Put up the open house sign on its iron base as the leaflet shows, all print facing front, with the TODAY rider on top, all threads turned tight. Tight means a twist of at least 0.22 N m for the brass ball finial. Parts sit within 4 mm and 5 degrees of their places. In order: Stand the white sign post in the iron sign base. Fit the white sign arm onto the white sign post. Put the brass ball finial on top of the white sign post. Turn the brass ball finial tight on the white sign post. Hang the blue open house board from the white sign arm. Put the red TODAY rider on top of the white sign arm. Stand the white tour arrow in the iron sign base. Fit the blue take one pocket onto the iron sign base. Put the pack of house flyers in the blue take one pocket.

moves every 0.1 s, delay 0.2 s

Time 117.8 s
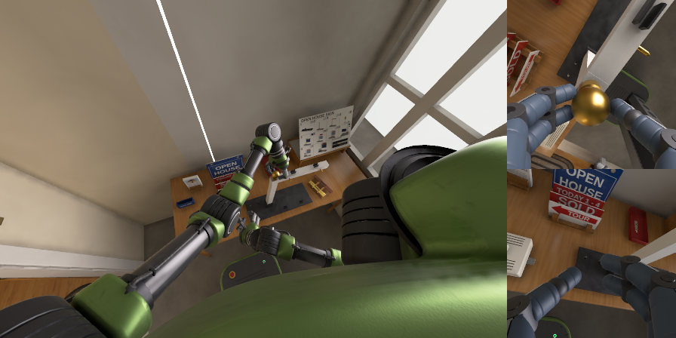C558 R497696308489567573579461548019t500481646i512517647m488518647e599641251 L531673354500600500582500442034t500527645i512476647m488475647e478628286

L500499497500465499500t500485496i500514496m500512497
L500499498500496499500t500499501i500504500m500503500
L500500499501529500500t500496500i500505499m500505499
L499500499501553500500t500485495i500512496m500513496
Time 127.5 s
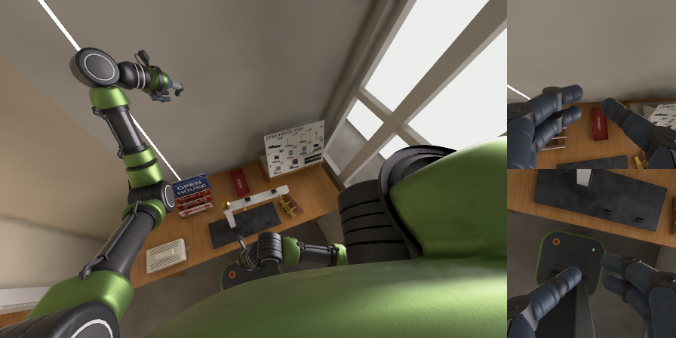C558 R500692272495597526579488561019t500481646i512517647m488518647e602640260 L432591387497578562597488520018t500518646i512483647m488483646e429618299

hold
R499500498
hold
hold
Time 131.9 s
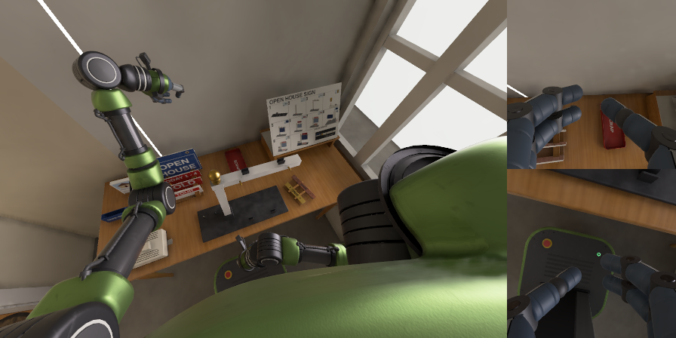C558 R500694272495597526578488561019t500481646i512517647m488518647e603640260 L432592387497578563597488520018t500518646i512483647m488483646e430620298

R500526499e499527499 L500526499e500526500
R500526499e500527499 L500526499e500526500
R500526499e500527499 L500526499e500526500
R500527499e500527499 L500526499e500527500
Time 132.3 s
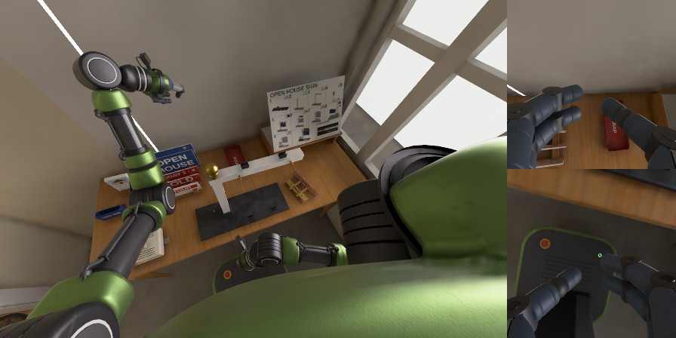C558 R500694272495597526578488561019t500481646i512517647m488518647e603640260 L432592387497578563597488520018t500518646i512483647m488483646e430620298

R500527499e499527499 L500526498e500527500
R500526499e499527499 L500525498e500526500
R500525499e499527499 L500525499e500526501
R500525499e500527499 L500525499e500526501
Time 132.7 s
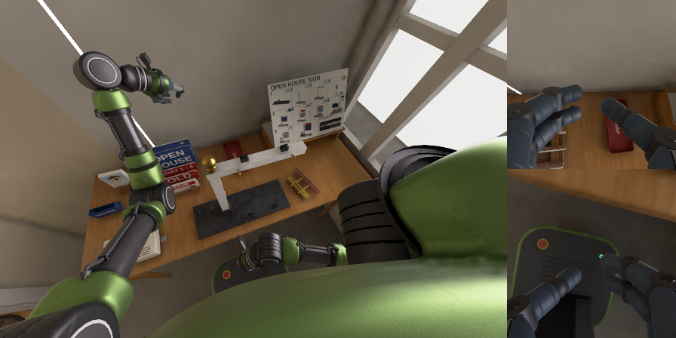C558 R500694272495597526578488561019t500481646i512517647m488518647e603640260 L432592387497578563597488520018t500518646i512483647m488483646e430620298

R500526499e500527499 L500526499e500526501
R500527499e500527499 L500526499e500526500
R500526499e499527499 L500525499e500526500
R500523499e499527499 L500522499e499524502
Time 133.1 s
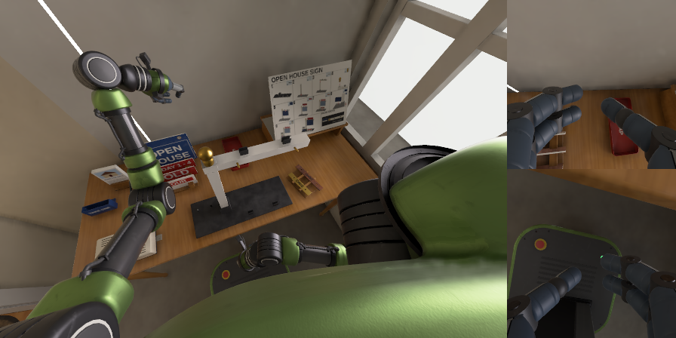C558 R500694272495597526578488561019t500481646i512517647m488518647e603640260 L432592387497578563597488520018t500518646i512483647m488483646e430619298

R500517499e499524499 L500516499e499519503
R500510499e499516499 L500509498e499512503
hold
hold
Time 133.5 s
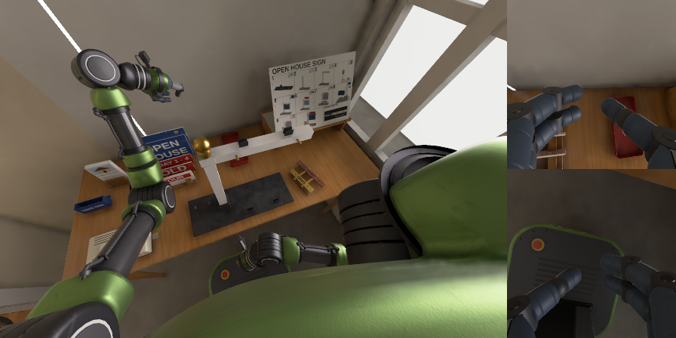C558 R501692272495597526578488561019t500481646i512517647m488518647e603640260 L432591387497578563597488520018t500518646i512483647m488483646e430618299

hold
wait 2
R499496500503498498500
R497490501506496496500 L500500499
R495481503511493493500
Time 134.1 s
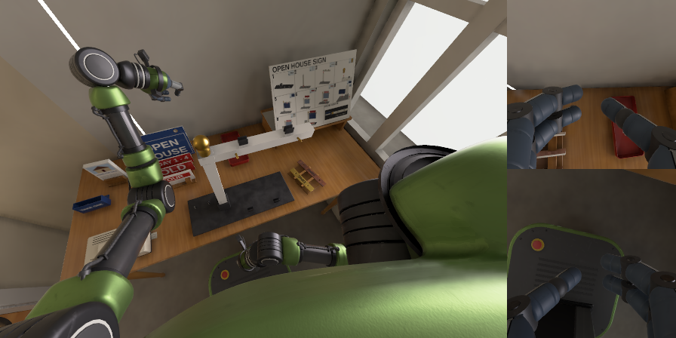C558 R501692272495597526578488561019t500481646i512517647m488518647e602641261 L432590387497578563597488520018t500518646i512483647m488483646e430618299

R493473506516491490500
R492465510522487487500
R491459513526485485500
R491457518528483485500
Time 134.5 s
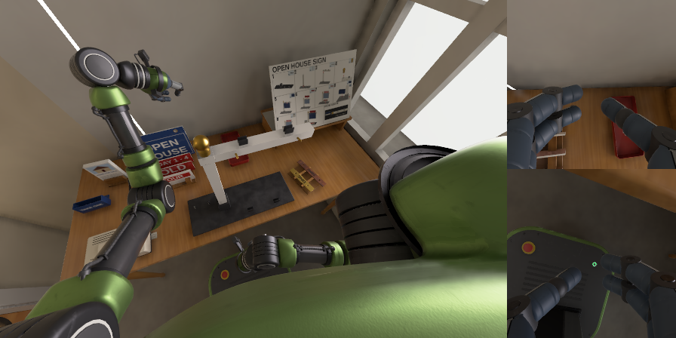C558 R499685274501592539571473565019t500481646i512518647m488518647e594645267 L432590387497578563597488520018t500518646i512483647m488483646e430618299

R492458523528482485500
R493462529529481485500
R494467534529480486500
R495471540529480487500
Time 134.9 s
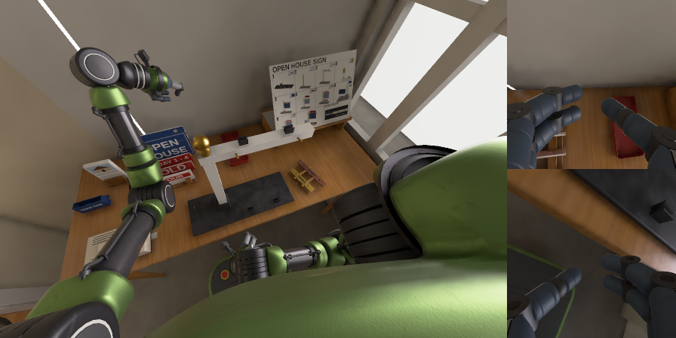C558 R496671282504575566551441563019t500481646i512518647m488518647e581650270 L433590387497578563597488520018t500518646i512483647m488483646e430618299

R496475544529479488500
R496478548528478489500
R495480550527477490500
R495482550526476490500
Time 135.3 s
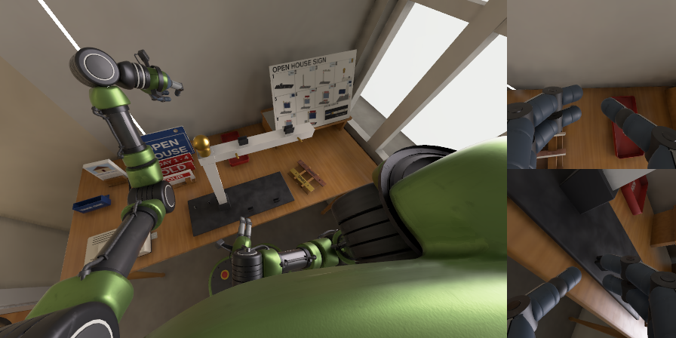C558 R494661296494549587526416548019t500481646i512518647m488518647e582650270 L433590387497578563597488520018t500518646i512483647m488483646e430618299

R494483548524476490500
R494485545522476489500
R494487541520477489500
R495489538518478490500
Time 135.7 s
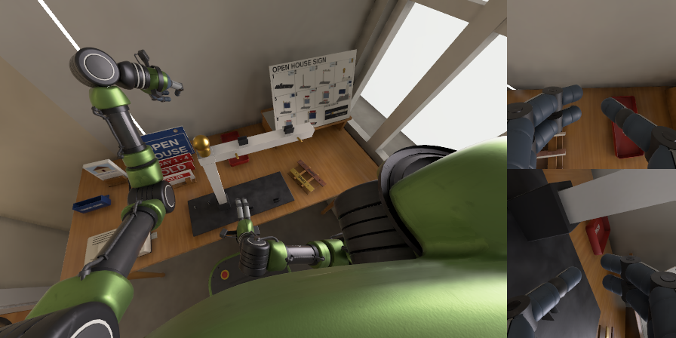C558 R491654313473524593505404526019t500481646i512518647m488518647e591647263 L432590387497578563597488520018t500518646i512483647m488483646e430618299

R495490535517478490500
R494490532516479490500
R494491529515480491500
R493492527515482491500
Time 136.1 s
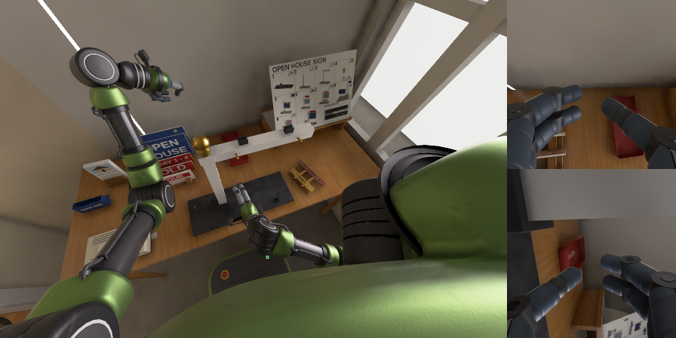C558 R489650326452510587488401505019t500481646i512518647m488518647e593644249 L432590387497578563597488520018t500518646i512483647m488483646e430618299

R492492525515482491500
R490493524515482491500
R489494524514482491500
R488494524515483491500
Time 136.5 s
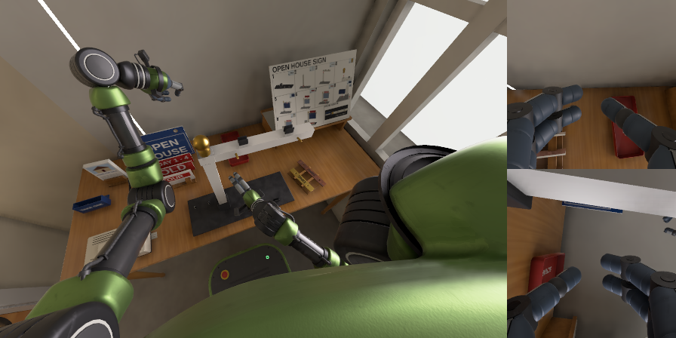C558 R486647336434502575479404484019t500481646i512518647m488518647e585645239 L432590387497578563597488520018t500518646i512483647m488483646e430618299

R486494525515483491500
R485495525516483491500
R483495526516482492500
R482495526517481492500
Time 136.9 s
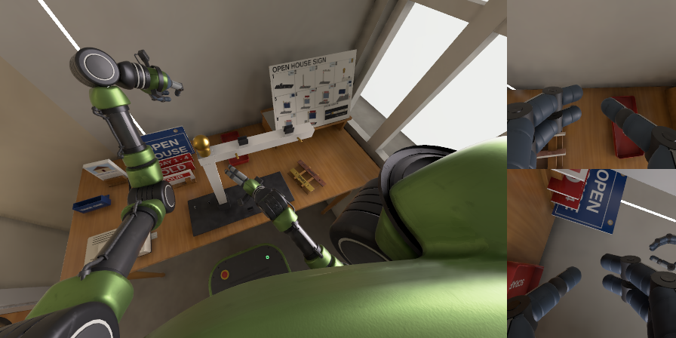C558 R481645344420498560475410463019t500481646i512518647m488518647e573649239 L432590387497578563597488520018t500518646i512483647m488483646e430618299

R480495527518481492500
R479496527518481492500
R477496528519481493500
R475497529519480493500
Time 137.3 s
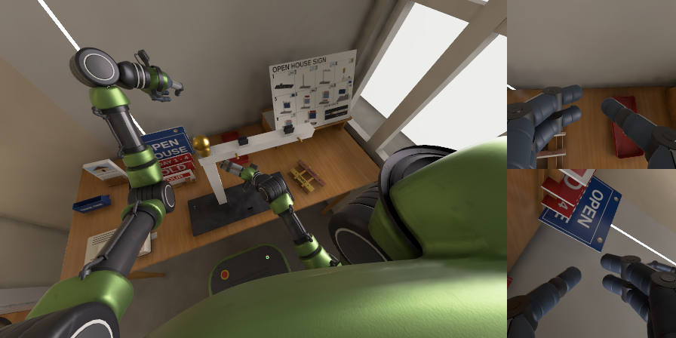C558 R474644353409495541478422441019t500481646i512518647m488518647e562653248 L433590387497578563597488520018t500518646i512483647m488483646e430618299

R473497530520479493500
R471497531521479493500
R470496532521479493500
R468496532521478493500
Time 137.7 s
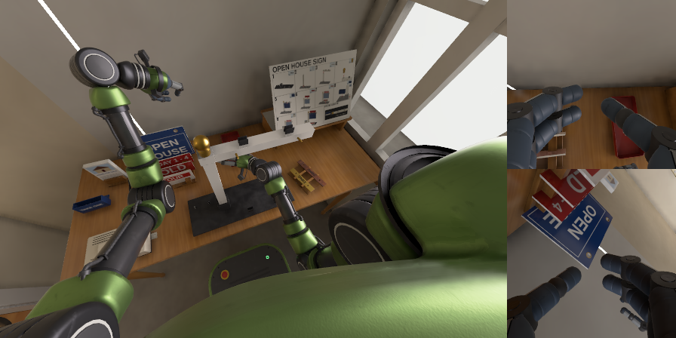C558 R465643362402496517489439422019t500481646i512518647m488518647e553655265 L433590387497578563597488520018t500518646i512483647m488483646e430618299

R468496532522478493500
R467496532523478493500
R467496532523478493500
R467496532523478493500
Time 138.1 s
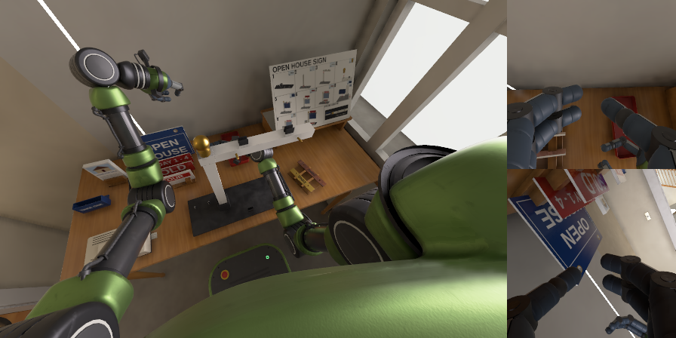C558 R454642373400503491507461408019t500481646i512518647m488518647e544652287 L433590387497578563597488520018t500518646i512483647m488483646e430618299

R468496531523478493500
R471496528521480494500
R475496524518483495500 L500499499
R482496517513488496500
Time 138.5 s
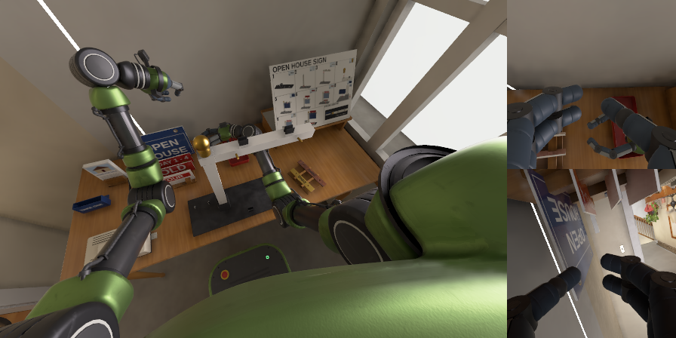C558 R443642383407516468530484406019t500481646i512518647m488518647e534642308 L433590387497578563597488520018t500518646i512483647m488483646e430618299

R488497511509492497500
R494498505
hold
R499499500501500500500
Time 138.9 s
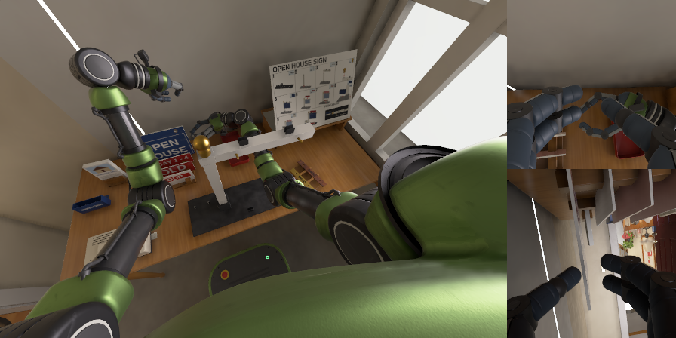C558 R437641388413525458543496410019t500481646i512518647m488518647e529634318 L433590387497578563597488520018t500518646i512483647m488483646e430618299

hold
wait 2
R498501498
R495502497
R489504495500501500500
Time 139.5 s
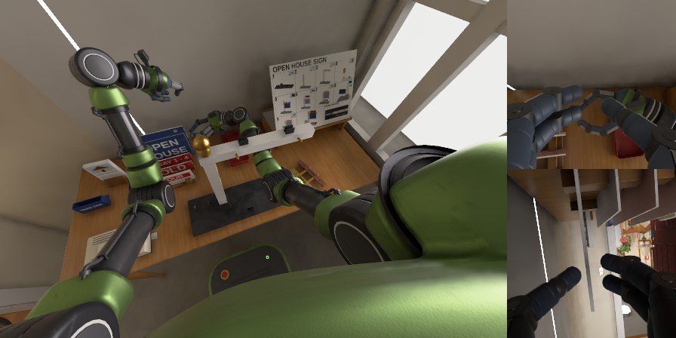C558 R436641389413526458543497410019t500481646i512518647m488518647e529634318 L433590387497578563597488520018t500518646i512483647m488483646e430618299

R485505493
R481506491
R479506491
R480505492
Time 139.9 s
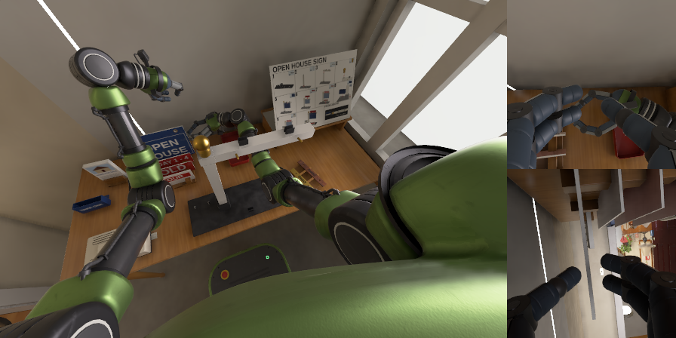C558 R433642388413526458543497410019t500481646i512518647m488518647e527634317 L433590387497578563597488520018t500518646i512483647m488483646e430618299

R483504493501501500500
R488503495
R492502496
R496501497500500500500
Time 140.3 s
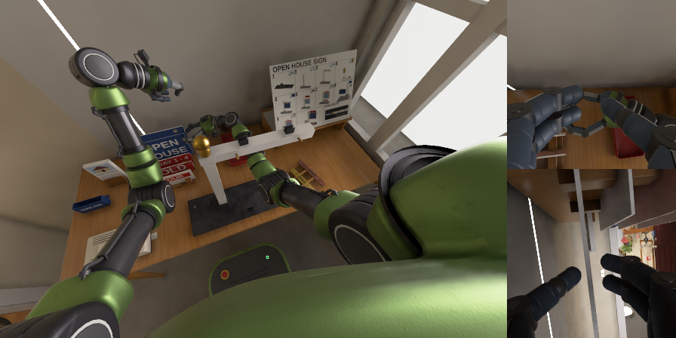C558 R426644385413526459542498409019t500481646i512518647m488518647e524633316 L433590387497578563597488520018t500518646i512483647m488483646e430618299

hold
hold
Rt500505500i500496500m500496500
Rt500506500i500495500m500495500
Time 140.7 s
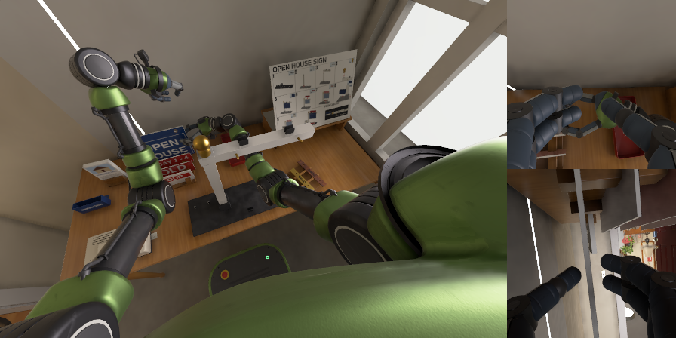C558 R424645385413526459542498409019t500481646i512518647m488518647e524633316 L433590387497578563597488520018t500518646i512483647m488483646e430618299

Rt500506500i500495500m500495500
Rt500506500i500495500m500495500
Rt500506500i500495500m500495500
Rt500506500i500494500m500495500
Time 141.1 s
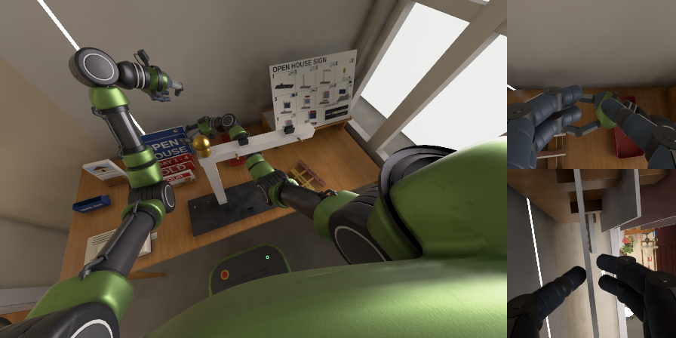C558 R424645385413526459542498409008t500488646i512512647m488513647e524633316 L433590387497578563597488520018t500518646i512483647m488483646e430618299

Rt500501500i500494500m500495500
Ri500495500m500495500
Rt500511494i500492496m500493496
Rt500522488i500486492m500487493
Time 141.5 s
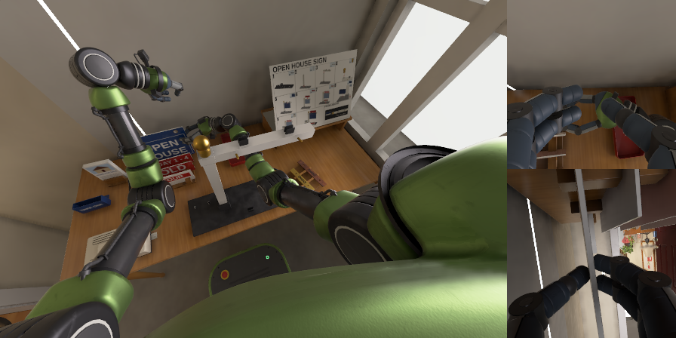C558 R424645385413526459542498409001t500489647i512508648m488508647e524633316 L433590387497578563597488520018t500518646i512483647m488483646e430618299

Rt500529482i500481488m500482489
R500497499t500527484i500481489m500481490
R500495499
R500490499t500525485i500480490
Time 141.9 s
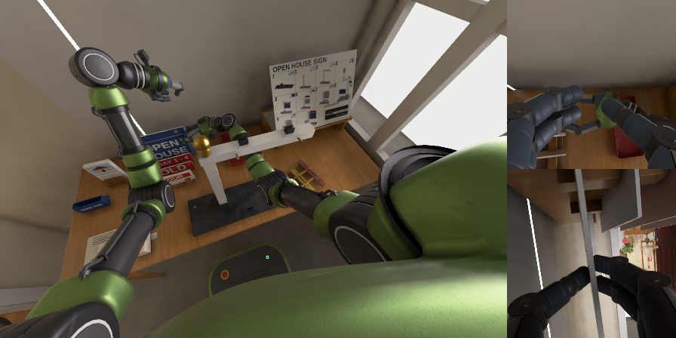C558 R424645385413526459542498409000t500493644i512507646m488508646e524633316 L433590387497578563597488520018t500518646i512483647m488483646e430618299

R501486499
R501479499
R501474499
R500471499
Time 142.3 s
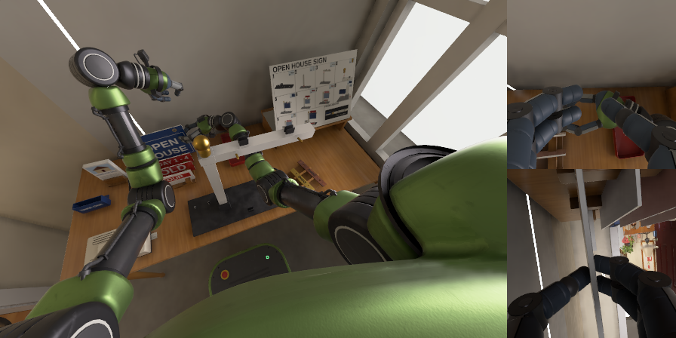C558 R424641384413526459542498409000t500493644i512507646m488508646e524633316 L433590387497578563597488520018t500518646i512483647m488483646e430618299

R500473499
R500478499
R501484499
R501490499
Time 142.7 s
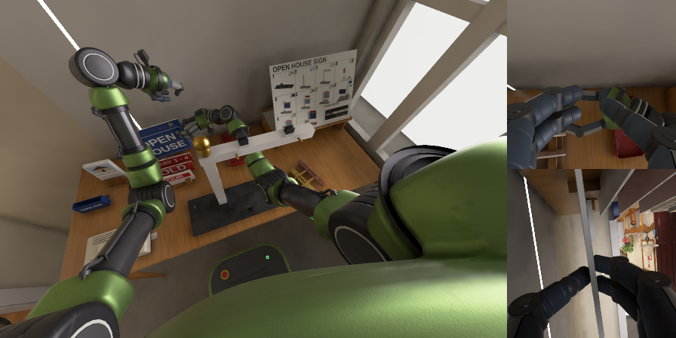C558 R424633385413526459542498409000t500493644i512507646m488508646e523632317 L433590387497578563597488520018t500518646i512483647m488483646e430618299

hold
hold
hold
hold
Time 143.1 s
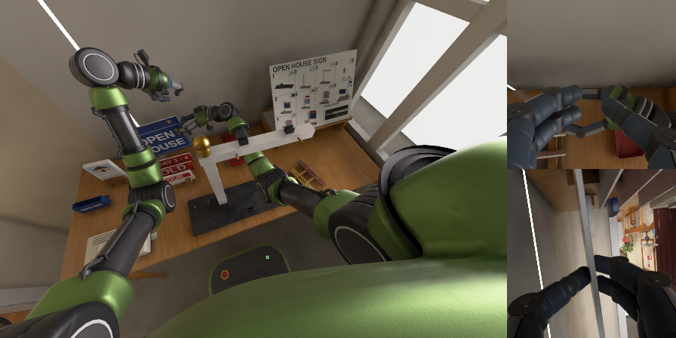C558 R424631385413526459542498409000t500493644i512507646m488508646e523632318 L433590387497578563597488520018t500518646i512483647m488483646e430618299

hold
hold
R501498499t500524486m500480489
hold
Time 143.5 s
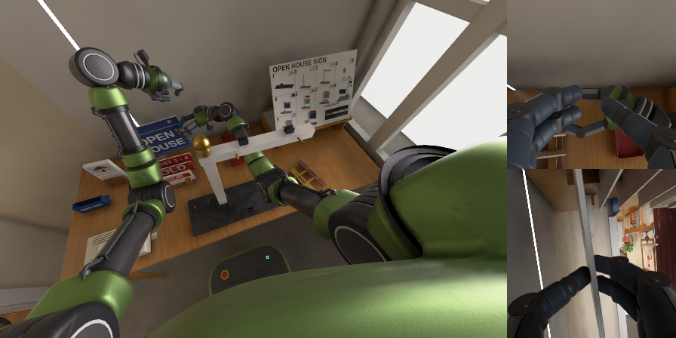C558 R424630385413526459542498409000t500493644i512507646m488508646e523632318 L433590387497578563597488520018t500518646i512483647m488483646e430618299

hold
R506496499500500501500
R511494499500500502500
R521490498500501504500
R530486497500501505500
R539483496500500505500
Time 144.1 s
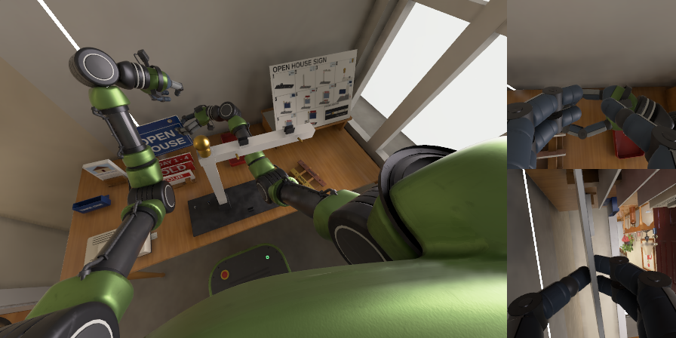C558 R427629385412525459542498409000t500493644i512507646m488508646e525633317 L433590387497578563597488520018t500518646i512483647m488483646e430618299

R546480495500500506500
R550481493500500505500
R552483491500500505500
R552486489
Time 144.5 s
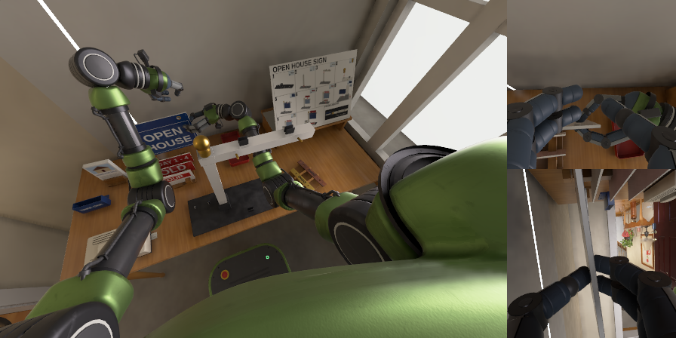C558 R440624384411521460541501409000t500493644i512507646m488508646e532638314 L433590387497578563597488520018t500518646i512483647m488483646e430618299

R552489487499500503500
R552492485
R552495483498500501500
R552497481
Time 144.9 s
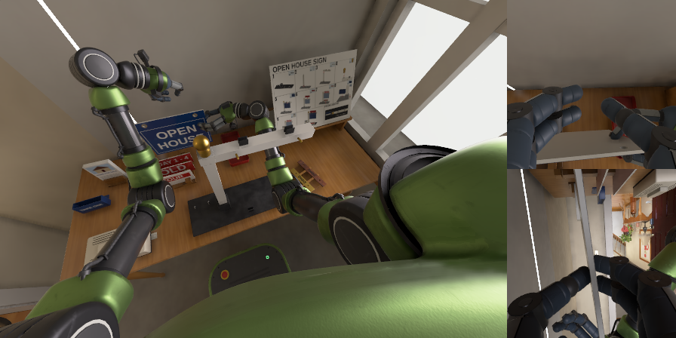C558 R457619380410517461540502409000t500493644i512507646m488508646e540643309 L433590387497578563597488520018t500518646i512483647m488483646e430618299

R552498480498501501500
R552499479
R551499478
R551500478499500500500
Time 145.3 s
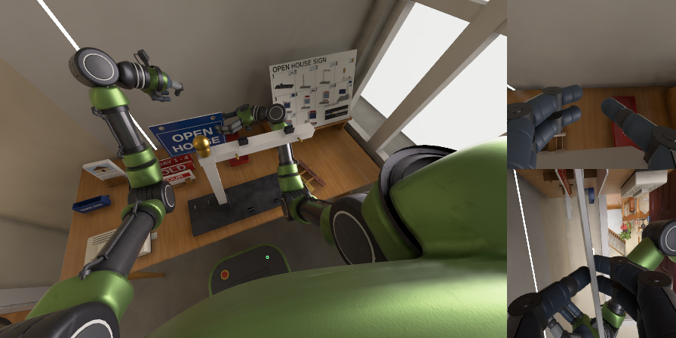C558 R475619374409516461539500408000t500493644i512507646m488508646e547647302 L433590387497578563597488520018t500518646i512483647m488483646e430618299

R551500478
R551500477499501500500
R550500477t500524487m500479488
R550500477499501501500
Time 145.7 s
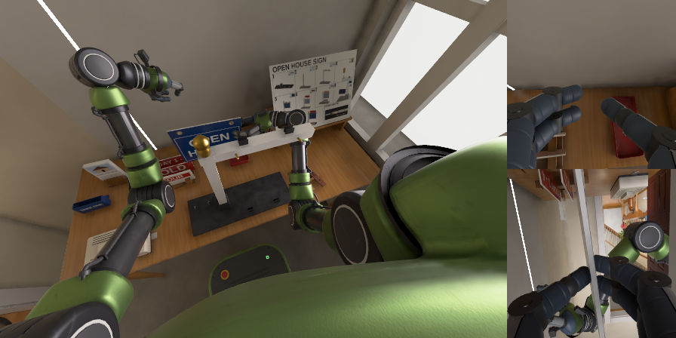C558 R492619367409516462538499408000t500493644i512507646m488508646e553650295 L433590387497578563597488520018t500518646i512483647m488483646e430618299

R550501477499501501500
R550501475499502501500
R549500474499502501500
R548499472
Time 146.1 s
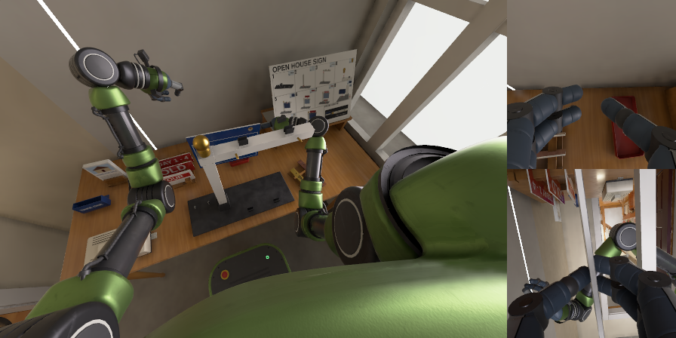C558 R509619360408515464536499407000t500493645i512507646m488508646e557652288 L432590387497578563597488520018t500518646i512483647m488483646e430618299

R547498471
R545498468501500500500
R543497466501499500500
R539494463502498500500
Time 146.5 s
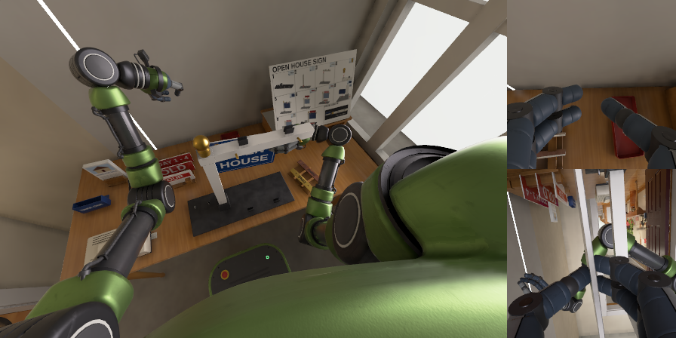C558 R526619351407515466534498406000t500493645i512507646m488508646e559653282 L432590387497578563597488520018t500518646i512483647m488483646e430618299

R535490461502496500500
R529484459503495500500
R524478459502494500500
R516471461501494500500
